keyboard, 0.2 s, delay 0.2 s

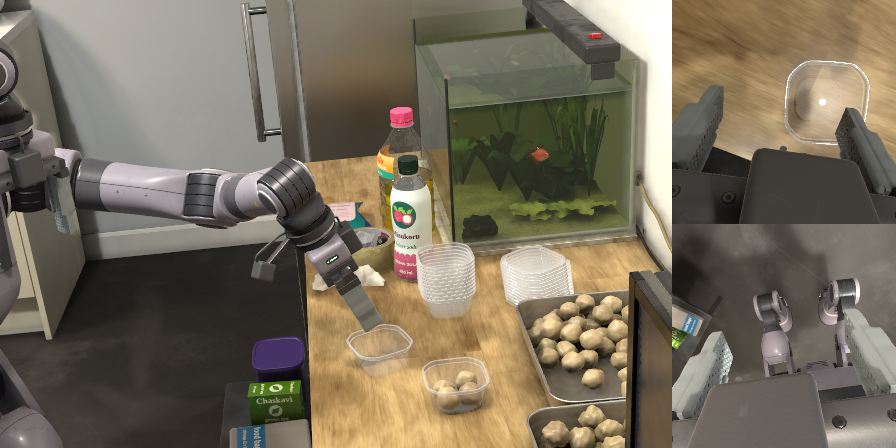R -411 463 1102, 0 100 0, -67 0 -74, 94. L -30 666 1254, 38 92 12, 28 2 -96, 94. Camera 748, -4 40 92, 100 9 0

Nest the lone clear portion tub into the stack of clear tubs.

L> d6 f3 s6 q2 l1
